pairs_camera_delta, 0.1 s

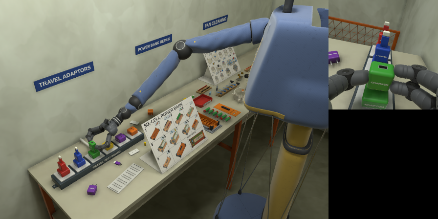R -405 202 1583, -65 68 -34, -74 -46 49, 34, tips 0 -33 159, 15 26 158, -15 21 159. Base. Camera 1134, -1 -84 -54

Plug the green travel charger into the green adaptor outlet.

position x=+0 y=+3 z=+2 rotation rx=-0.1 ry=+0.0 rz=+0.1 grip=-15 thumb thumb_x=+0 thumb_y=+23 thumb_z=-13 index index_x=+0 index_y=-16 index_z=-6 middle middle_x=+0 middle_y=-20 middle_z=-10 | base forward=+0 left=+0 turn_left=+0.0
